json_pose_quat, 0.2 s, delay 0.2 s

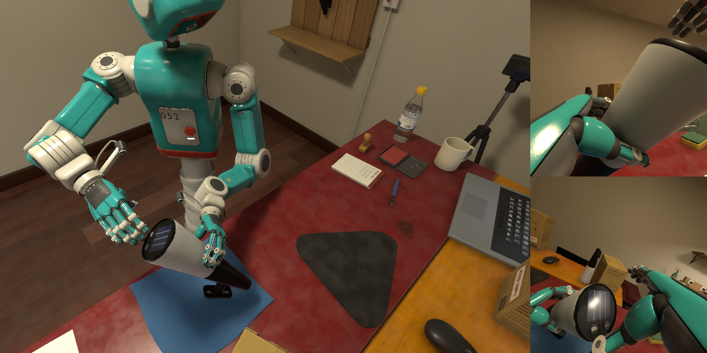R 431 41 287, 0 60 -80, 78 50 38, 63, tips 10 -24 69, 14 87 70, 2 88 71, -8 88 68, -21 83 54. L 433 114 186, 88 -34 -32, -47 -73 -50, 55, tips 9 5 82, 14 -62 84, 2 -59 83, -9 -59 80, -18 -59 72. Camera 713 232 666, -73 0 -69, -5 100 4
{"right": {"position": [0.431, 0.041, 0.287], "rotation": [0.137, -0.409, -0.855, -0.288], "gripper": 0.063, "thumb": [0.010, -0.024, 0.069], "index": [0.014, 0.087, 0.070], "middle": [0.002, 0.088, 0.071], "ring": [-0.008, 0.088, 0.068], "little": [-0.021, 0.083, 0.054]}, "left": {"position": [0.433, 0.114, 0.186], "rotation": [0.053, -0.728, 0.361, -0.580], "gripper": 0.055, "thumb": [0.009, 0.005, 0.082], "index": [0.014, -0.062, 0.084], "middle": [0.002, -0.059, 0.083], "ring": [-0.009, -0.059, 0.080], "little": [-0.018, -0.059, 0.072]}}

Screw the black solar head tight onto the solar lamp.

{"right": {"position": [0.438, 0.052, 0.267], "rotation": [0.173, -0.400, -0.852, -0.291], "thumb": [0.010, -0.021, 0.073], "index": [0.014, 0.083, 0.072], "middle": [0.002, 0.084, 0.073], "ring": [-0.008, 0.083, 0.072], "little": [-0.020, 0.080, 0.058]}, "left": {"gripper": 0.040, "thumb": [0.008, -0.012, 0.084], "index": [0.014, -0.057, 0.085], "middle": [0.002, -0.048, 0.081], "ring": [-0.008, -0.056, 0.080], "little": [-0.018, -0.060, 0.072]}}
